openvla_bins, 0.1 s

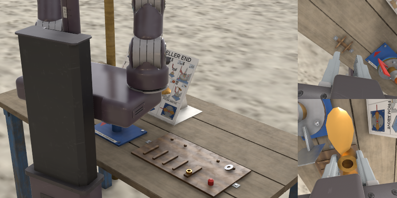R 20 -57 1883, 2 90 44, 73 -31 61, 36. L -359 -241 2040, 0 91 42, 97 10 -23, 30. Base. Camera 945, 0 -91 -42

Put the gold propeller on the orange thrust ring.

107 118 128 128 127 127 3 128 128 128 128 128 128 82 128 128 128
